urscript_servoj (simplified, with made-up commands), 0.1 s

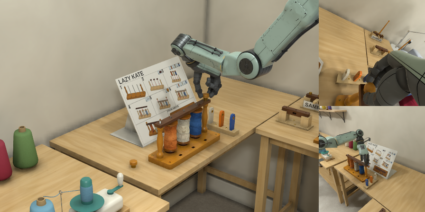R joints -8 30 65 -36 -107 106, 644 -41 199, 1 -1 -100, -25 -97 0, 23, tips 18 34 149, 30 76 150, 7 75 150, -14 52 68. Torso joints 832. Base. Camera -879 1332 1013, 74 -55 -39, -59 -80 1
servoj([-0.1444, 0.5259, 1.1367, -0.6275, -1.8726, 1.8419])
rq_move(204)
set_thumb([0.018, 0.034, 0.149])
set_index([0.030, 0.076, 0.150])
set_middle([0.007, 0.075, 0.150])
set_ring([-0.014, 0.052, 0.068])
set_torso([0.832])
set_base([0.000, 0.000, 0.0000])

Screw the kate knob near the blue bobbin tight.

servoj([-0.1470, 0.4389, 1.2803, -0.6525, -1.7809, 1.6075])
set_thumb([0.018, 0.034, 0.148])
set_index([0.031, 0.076, 0.149])
set_middle([0.007, 0.076, 0.150])
set_base([0.000, 0.000, -0.0004])
